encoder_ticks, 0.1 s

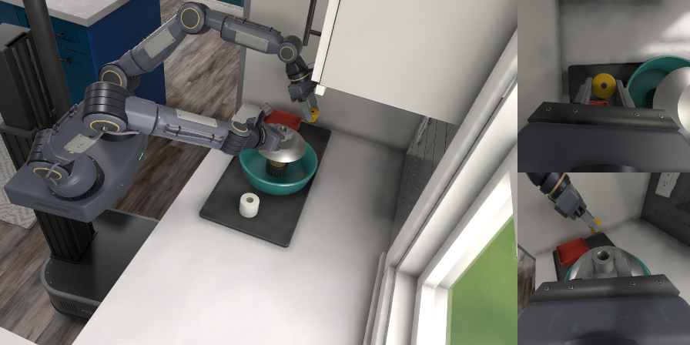R joints -10 41 7 79 59 28 83, 651 52 173, 50 78 -38, 84 -54 0, 37. L joints 0 45 6 50 -18 56 168, 725 222 138, 50 -14 -86, -26 -96 1, 42. Torso joints 496. Base. Camera 705 -914 955, -8 70 -71, 97 21 10
1938,2517,2129,2952,2722,2365,2991,37,2050,2563,2111,2618,1847,2682,3963,42,496,0,0,2048

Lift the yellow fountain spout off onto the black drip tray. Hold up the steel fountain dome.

1900,2495,2091,2924,2685,2394,3067,27,2078,2585,2105,2673,1847,2597,3959,32,495,0,0,2048
